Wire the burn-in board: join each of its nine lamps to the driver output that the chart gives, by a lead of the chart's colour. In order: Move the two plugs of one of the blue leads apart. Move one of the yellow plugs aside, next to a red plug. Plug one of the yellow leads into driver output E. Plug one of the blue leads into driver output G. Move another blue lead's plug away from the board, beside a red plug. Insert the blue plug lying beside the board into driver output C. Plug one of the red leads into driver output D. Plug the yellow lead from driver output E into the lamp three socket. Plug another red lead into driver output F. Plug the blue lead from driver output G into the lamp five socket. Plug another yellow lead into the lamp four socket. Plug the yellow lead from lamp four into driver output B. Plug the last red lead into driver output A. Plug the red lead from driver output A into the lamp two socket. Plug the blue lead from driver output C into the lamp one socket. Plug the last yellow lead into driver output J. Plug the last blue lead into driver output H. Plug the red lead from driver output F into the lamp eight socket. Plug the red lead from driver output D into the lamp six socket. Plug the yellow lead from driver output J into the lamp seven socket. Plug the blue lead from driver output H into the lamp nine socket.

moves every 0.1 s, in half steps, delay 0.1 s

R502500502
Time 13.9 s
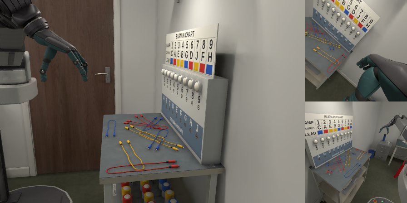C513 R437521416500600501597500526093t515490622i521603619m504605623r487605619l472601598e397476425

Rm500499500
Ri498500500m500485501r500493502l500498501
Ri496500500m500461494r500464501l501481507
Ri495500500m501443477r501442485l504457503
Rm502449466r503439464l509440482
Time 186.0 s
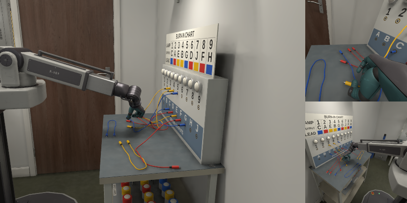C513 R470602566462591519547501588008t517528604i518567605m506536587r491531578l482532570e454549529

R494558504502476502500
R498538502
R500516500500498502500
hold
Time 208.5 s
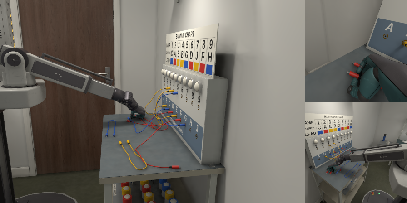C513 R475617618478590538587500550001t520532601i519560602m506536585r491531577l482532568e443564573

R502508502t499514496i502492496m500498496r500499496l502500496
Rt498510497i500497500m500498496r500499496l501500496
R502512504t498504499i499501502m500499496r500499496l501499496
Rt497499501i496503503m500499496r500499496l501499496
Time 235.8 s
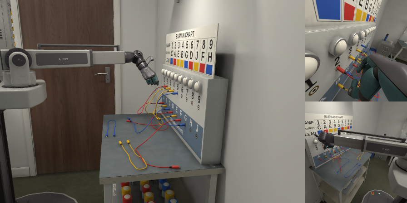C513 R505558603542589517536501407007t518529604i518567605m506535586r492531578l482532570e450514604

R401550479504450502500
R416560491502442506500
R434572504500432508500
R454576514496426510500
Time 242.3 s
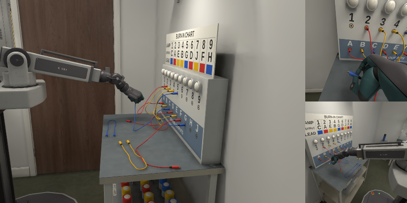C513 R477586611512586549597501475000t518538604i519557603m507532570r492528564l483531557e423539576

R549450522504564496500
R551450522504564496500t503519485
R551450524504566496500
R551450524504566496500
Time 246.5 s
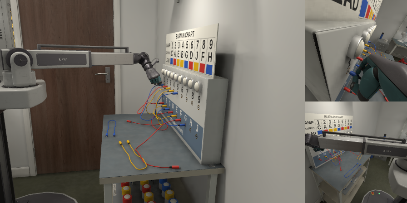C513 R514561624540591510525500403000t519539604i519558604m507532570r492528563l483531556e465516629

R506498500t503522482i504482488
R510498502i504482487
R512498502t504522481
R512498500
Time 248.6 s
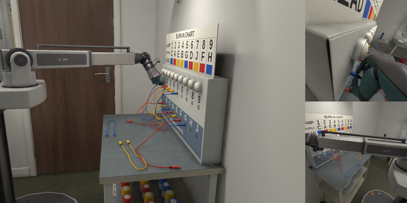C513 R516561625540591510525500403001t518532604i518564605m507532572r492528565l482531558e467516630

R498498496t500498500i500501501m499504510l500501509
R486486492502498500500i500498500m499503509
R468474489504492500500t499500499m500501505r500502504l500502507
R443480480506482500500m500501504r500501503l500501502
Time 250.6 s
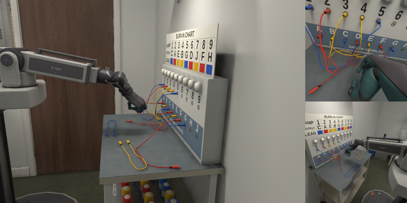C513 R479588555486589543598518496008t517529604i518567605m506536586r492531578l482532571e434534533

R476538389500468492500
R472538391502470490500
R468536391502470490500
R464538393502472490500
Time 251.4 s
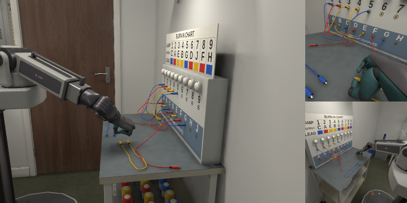C513 R465605511483590541594502535008t517529604i518567605m506536586r492531578l482532571e428551489

R491546476500494498500
R498530492
hold
hold
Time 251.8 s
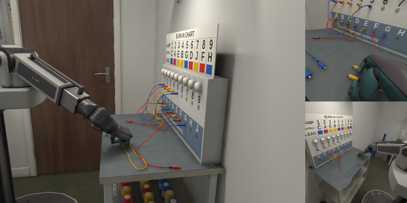C513 R464613506483590541592500539008t517529604i518567605m506536586r492531578l482532571e427559482

hold
hold
hold
R502500502
hold
R502500502
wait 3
R502508500
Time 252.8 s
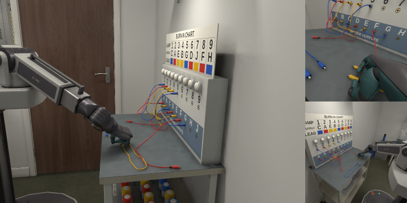C513 R464613507483590541592500539008t517529604i518567605m506536586r492531578l482532571e427559483

R504518500t500501500i500499500
R504524500t500502499i500498499r500500499l501500500
R504524500t500501500i500499500
R502520500t500501500i500499500
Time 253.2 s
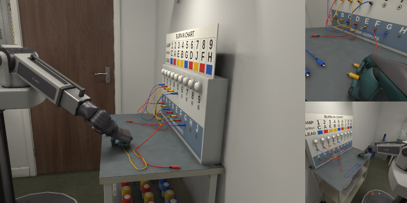C513 R464616507483590541592500539006t517530604i518565604m506536586r492531578l482532570e428562482

R502518500t501507498i501493498m500499498r500499497l500500499
R502516500t501515495i502486494m500498496r500499496l501499497
R500512500t502521491i504480489m500498496r500499496l501499496
Rt501517493i503486492m500498496r500499496l502499496
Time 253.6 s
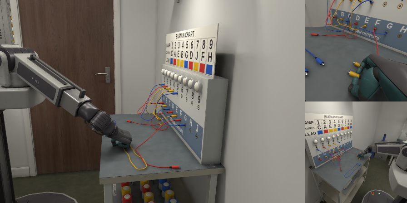C513 R464617507483590541592500539000t520535601i519558601m506535584r492531576l482532568e428563482

R502508502t500513496i502491496m500498496r500499496l502500496
R502510502t499508497i501496499m500499496r500499496l501500496
Rt498503499i499500501m500499496r500499496l501499496
Rt497498501i497504503m500499496r500499496l500499496
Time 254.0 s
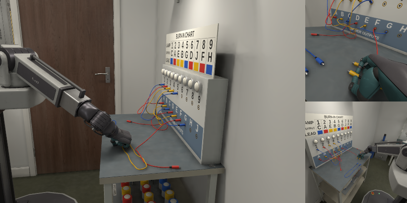C513 R464617506483590541592500539000t521537602i521558602m506533579r492529572l484531562e428563482

Rt497497502m500499496r500499496l500500498
Rm500501500r500501498l500501502
Rt498498502m500502504r499501502l500501505
Rm500502506r499501505l500501507
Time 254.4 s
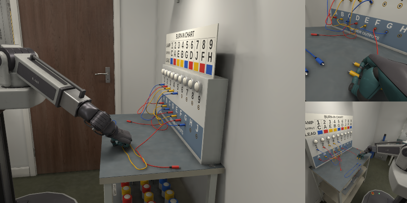C513 R464617507483590541592500539000t520536601i519559602m506533576r492529569l483531561e428563482

Rt498501501i500500501
Rt498504500i500498500m500500499r500500498l500500501
Rt498506499i500496499m500499496r500499496l501500497
R502512502l501500496
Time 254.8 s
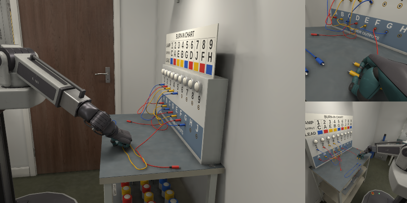C513 R464617507483590541592500539000t520537601i519559602m507534579r491530573l483531565e428563482

Rt498506498i501494498m500499496r500499496l501500496
Rm500499496r500499496l501500496
hold
Rt499506498m500499496r500500496l500500498
R502500500t499507498i501493498m500500497r500500496
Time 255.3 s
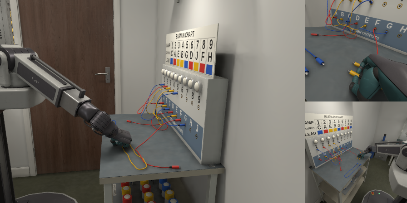C513 R464617507483590541592500539000t520538602i519559602m507532574r492528568l483531558e428563482

R502498500t499508497i502492497m500500497l500500499
R502494502t499509496r500500497
R502484502i501492496
R502474502t500506496i499495497
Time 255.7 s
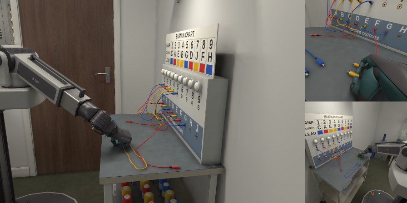C513 R464616507483590541592500539000t518538603i521558603m507532570r492528565l483531557e428562482

R500480500t501503498i499498499m500500499r500501498
R500492500
hold
hold
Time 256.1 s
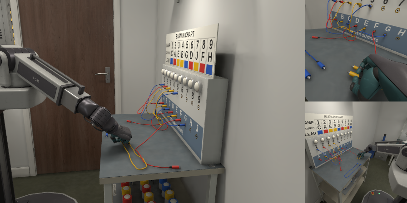C513 R464612507483590541592500539000t518537603i519559603m507532570r492529564l483531556e428559482

R506478500500502500500t500505497i501495498m500500501
R512454496500508500500t500507496i501493497l501500501
R530444487502522502500t501509495i502492496
R549450476504538502500t502510494i502491495
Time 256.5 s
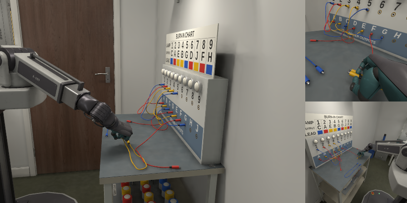C513 R466606506485590541594500535000t518537603i519558603m507532570r492529564l483531556e428555483

R567462468506550500500t502512493i502490494
R577476461506560500500t502514492i502488493
R583486459504564500500t502516490i502487492
R583488461504564498500t502517488i503486491
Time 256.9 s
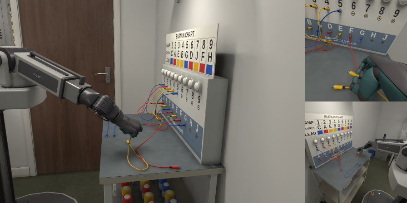C513 R480599499500588548600501497000t519538604i519557603m507532570r492529564l483531556e430549482

R583488461504566496500t502519486i503485489
R583490461502566496500m500500499
R583492461502566498500i503485490
R585492463502566498500
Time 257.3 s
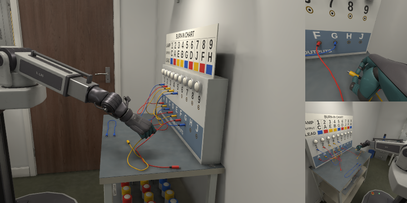C513 R498596490523586545588501453000t519538604i520557603m507532570r492529564l483531556e437547486

R585492463502564496500
R587492463500564494500
R589492465500564494500
R591492467500564494500
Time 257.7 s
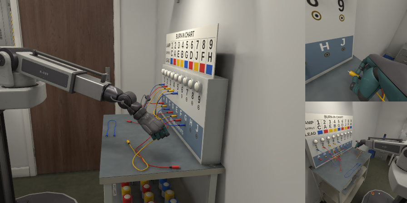C513 R517594482543585531558501418000t519538604i519557603m507532569r492529564l483531556e451547493

R589492473500556494500
R585494481500544494500
R572496492498526496500
R554500500498514498500
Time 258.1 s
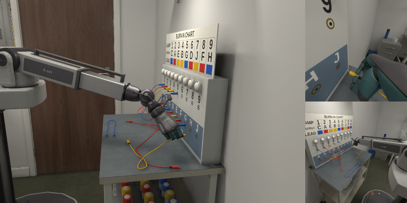C513 R535593476554583515525501403000t519538604i519557603m507532569r492529564l483531556e472547499

R530500503t503518486i503488492
Rt502513490i502492495r500500498l501500500
Rt502510493i501495498
R500502500
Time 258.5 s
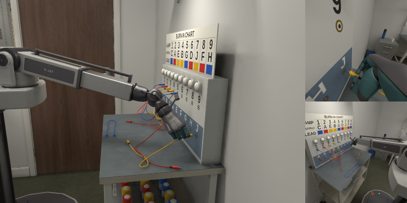C513 R540593476555583512522500402000t519538604i520557603m507532569r492529564l483531556e480547501

Rl500500501
hold
hold
R500502498
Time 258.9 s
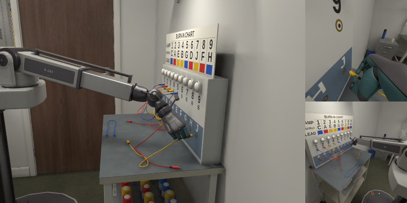C513 R540593476555583512522500402000t520538604i519558604m507532569r492529564l483531556e480548501

hold
R500500500
hold
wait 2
R504500502498498512500
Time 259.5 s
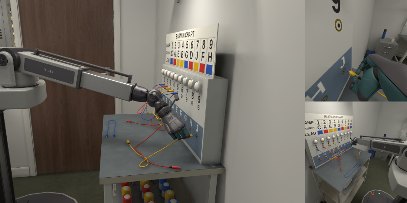C513 R540593476555583512522500402000t520538604i519558604m507532569r492529563l483531556e480548501

R508500502495494524500
R510500502493492528500t501511492i501493496
R508500502493494526500t501510493i501494497
R504500502497496518500
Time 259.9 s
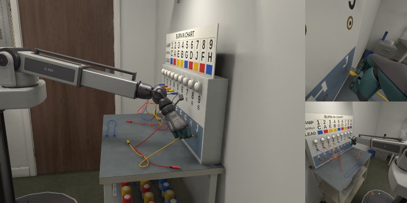C513 R541593476541591511526500403000t520538604i519558603m507532569r492529563l483531556e485545501

hold
hold
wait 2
R504500502498500500500
R506500502
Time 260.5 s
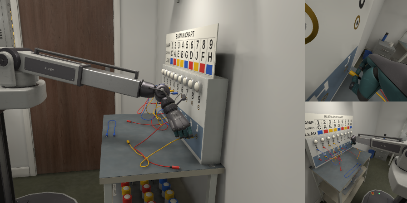C513 R541593477536593510527501404000t520538604i519558603m507532569r492529563l483531556e488543501

R508500502
hold
R506500502
R506500502
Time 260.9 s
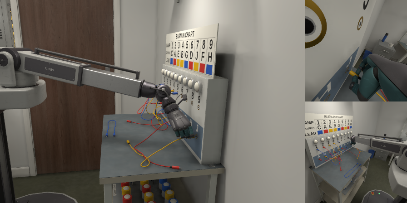C513 R542593477535593510527500404000t520538604i519558603m507532569r492529563l483531556e489543502

R506498502t501511492i501493497
R506498502
Rt501514490i502491495r499500499
R506500500t502516489i503489494
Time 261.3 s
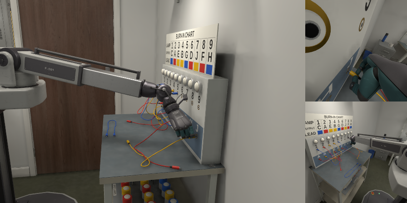C513 R543593477536593510527500404000t519538604i519558604m507532569r492529563l483531556e490543502

Rt502517487i503487492
R504500504t502518486i500483489
Rt501515489i498483487
Rt502514491i503485488r500500499
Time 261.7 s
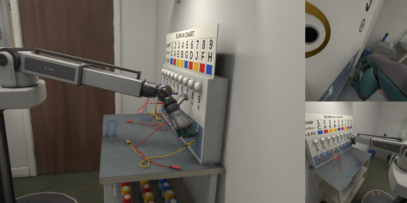C513 R544593477536593510527500404000t519545600i520554602m507532569r492529564l483531556e491543502

hold
Rt502515490i503485488
hold
Ri504485488
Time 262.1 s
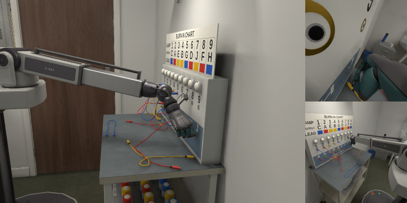C513 R544593477536593510527500404000t518545601i520553602m507532569r492529564l483531556e491543502

hold
R496490498t502511491i503488489m500500502r500500501l500500502
R488472496500502498500t501500498i501498496m500500503r500501506
R476482495502506494500t500486503i499511502m500502510r499502512l500500509
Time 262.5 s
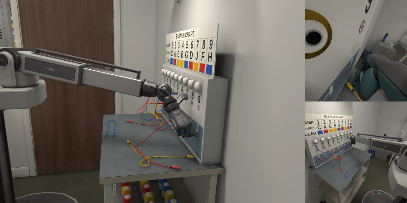C513 R543592477536593510527500404000t517545600i520553602m507532570r492529565l482531557e490543502

R466518493504512490500t499483504i498516504m499504515l500501512
R464558491504516486500t499485505r499502508
R472584493503520484500t500492501r500501503l500502506
R494588498504518486500m500501503r500500502l500501502
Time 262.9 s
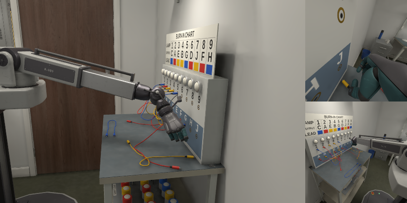C513 R536597475544589508517500402009t517529604i518568605m506536585r491531577l482531568e483546502

R524570505502512490500t501500500l500501502
R542548509500506494500
R544530509t500501500
R532516507r500500499
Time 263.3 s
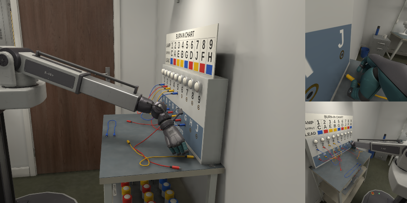C513 R542611476551586505510500400011t518528604i518570605m506536587r491531579l482532570e486561504

hold
hold
R500498500t500501500
hold
hold
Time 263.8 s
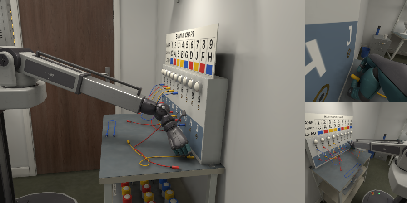C513 R544612476551586505510500400010t517528604i518570605m506536587r491531579l482532570e490563505

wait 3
R500504500
R496516498
R494522496t500501500
R498522498t500501499i499501499
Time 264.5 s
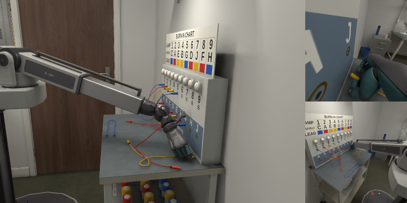C513 R544614476551586505510500400009t517529604i518570605m506536587r491531579l482532570e489564504

R500516500500500502500t501506498i501495497m500499497r500499497l501499498
R500510500t500501500i499500500m500501500r500500499l500500501
R500504500t500502501i500500501m500500501
Ri500501501
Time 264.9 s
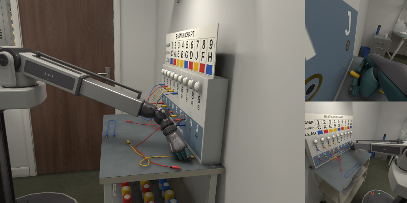C513 R544617476550586505510500400005t518532603i518567604m506536586r491531578l482532570e489567504

R500504500i500499501
R500508500
R500510500i500498500
R502512500i500498500
hold
R502514502i500497501
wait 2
R502514502t499499500i500496500
Rt499504498i500496499m500500499r500500499l501500500
Rt500512495i501488495m500499496r500499496l501500497
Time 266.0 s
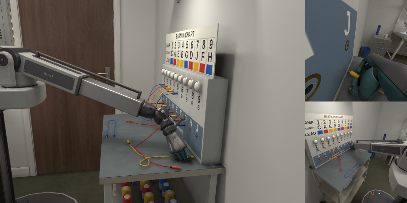C513 R543617476550586505510500400005t519532604i519566604m506536587r491531578l482532570e489567504

Rt501519490i503482490m500498496l502499496
Rt501517492m500498496r500499496l502499496
Rt500512495i502491496m500498496r500499496l502499496
R502512500t500508498i501496500m500498496r500499496l501499496
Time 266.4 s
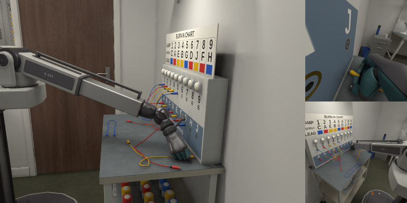C513 R543617476550587505510500401000t519537601i519558601m506534583r491531576l483531566e489568504

Rt499502500i500500502m500499496r500499496l501499496
R502514500t498500500i499501501m501499496r500499496l501499496
Rt498499501i499502501m501499496r500499496l500500497
Rt498498502i499502502m500500497r500499496l500501499
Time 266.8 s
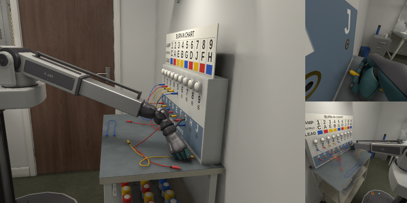C513 R543617476550586505510500401000t520538601i519560602m507532577r491530571l484530561e489568504

Rt498497502i499502502m500501500r500500497l499501502
Rm500502503r501500500l500501505
Rt498500502i499501502m500502504r500501502l500501505
Rt499503500i500498500m500500501r500500499l500500503
Rt499504499i501496499m500499497r500500496l500500499
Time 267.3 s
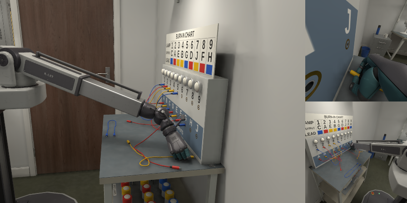C513 R543617476550586505510500401000t519537601i519560602m507534578r492529571l483531563e489568504

Rt499504499m500499496l501500497
Rt499506499i501494499m500499496l501500497
Rm500499496r500499496l501500497
hold
Rm500500497r500500496l501500498
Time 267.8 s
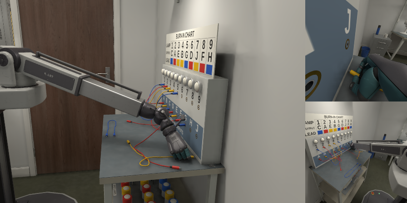C513 R543617476550586505510500400000t520538602i520560602m507532574r492529568l483531559e489568504

hold
R502500500t499508498i501492497m500500498r500500497
R502496500t499508497
R502488500t499509496i501491495
R502478500t500509496i501492496
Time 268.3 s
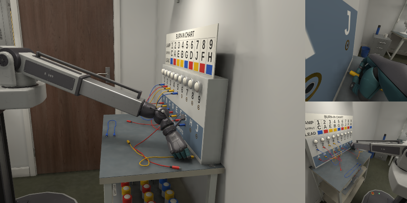C513 R543617476550587505510500400000t518538603i519559603m507532570r492529564l483531557e489567504

R502476500t501506498i501495498
Rt501504498i501497498
Rt501504498
R500500500
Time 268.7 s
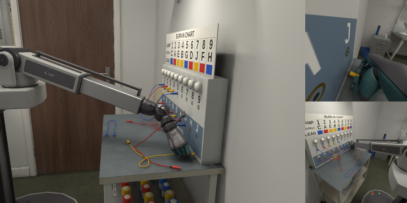C513 R544613476550586505510500400000t517538603i519559604m507532570r492529564l483531557e489564504

hold
R490494498t501506497i501494497m500500501
R472482495t501508496i501492496
R458460493500496496500l500500501
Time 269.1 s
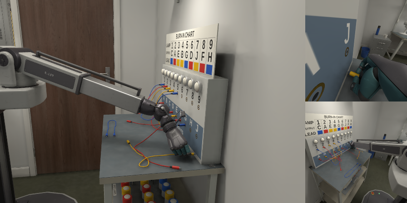C513 R543613476550586505510500400000t517538603i519560603m507532570r492529564l483531557e488563504

R454436494500490494500m500500499
R466424495502486492500t502509496
R490424500502484490500
R516442503502488492500t502509495
